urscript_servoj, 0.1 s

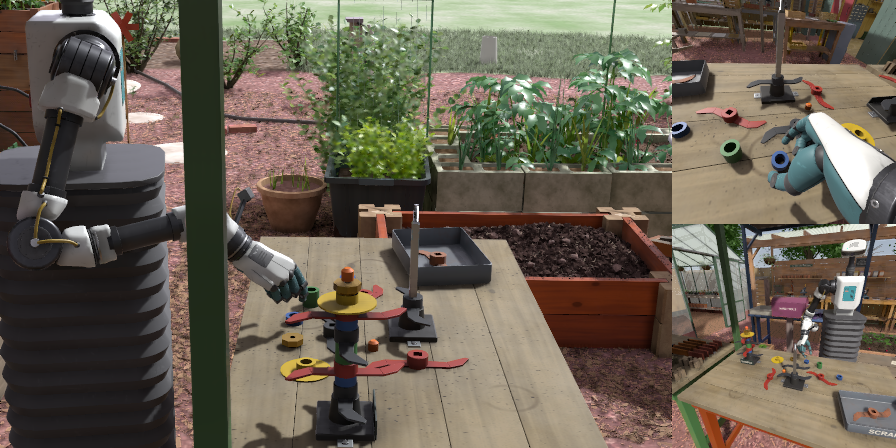R joints -23 23 124 6 -54 64, 378 -292 60, 31 40 -86, 79 -61 0, 30, tips 15 15 124, 15 77 125, 6 44 74, -10 41 66, -22 39 60. Torso joints 448. Base. Camera 194 -2081 788, 15 94 -31, 99 -15 1
servoj([-0.4015, 0.3979, 2.1622, 0.1053, -0.9454, 1.1240])
rq_move(175)
set_thumb([0.015, 0.015, 0.124])
set_index([0.015, 0.077, 0.125])
set_middle([0.006, 0.044, 0.074])
set_ring([-0.010, 0.041, 0.066])
set_little([-0.022, 0.039, 0.060])
set_torso([0.448])
set_base([0.000, 0.000, 0.0000])

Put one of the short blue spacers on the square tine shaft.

servoj([-0.3959, 0.3904, 2.1467, 0.1048, -0.9361, 1.1157])
set_thumb([0.016, 0.015, 0.124])
set_ring([-0.010, 0.040, 0.065])
set_little([-0.021, 0.039, 0.060])
